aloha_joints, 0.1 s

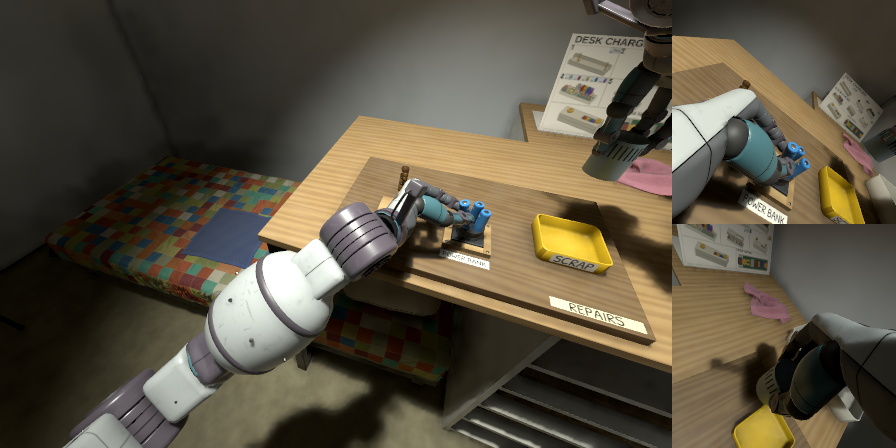R joints 12 115 28 112 -101 100 -64, 638 -549 210, -1 1 -100, 9 -100 -1, 48, tips 22 24 153, 31 92 155, 6 93 154. L joints 73 12 -54 120 20 -58 103, 623 -289 92, -4 -94 -34, -100 1 7, 3, tips 22 -42 153, 24 -73 155, 9 -56 78. Torso joints 281. Base. Camera 260 -10 435, 72 -9 -69, -12 -99 0
[1.268, 0.212, -0.942, 2.101, 0.348, -1.013, 1.791, 0.02, 0.022, -0.042, 0.153, 0.024, -0.073, 0.155, 0.009, -0.056, 0.078, 0.211, 2.006, 0.482, 1.952, -1.760, 1.744, -1.125, 0.40, 0.022, 0.024, 0.153, 0.031, 0.092, 0.155, 0.006, 0.093, 0.154, 0.281, 0.000, 0.000, 0.000]

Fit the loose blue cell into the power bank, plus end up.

[1.347, 0.190, -0.973, 2.097, 0.373, -1.163, 1.772, 0.00, 0.025, -0.064, 0.146, 0.028, -0.052, 0.146, 0.009, -0.056, 0.078, 0.213, 2.006, 0.482, 1.953, -1.760, 1.745, -1.126, 0.28, 0.024, 0.053, 0.146, 0.029, 0.074, 0.151, 0.006, 0.083, 0.152, 0.281, 0.000, 0.000, 0.000]
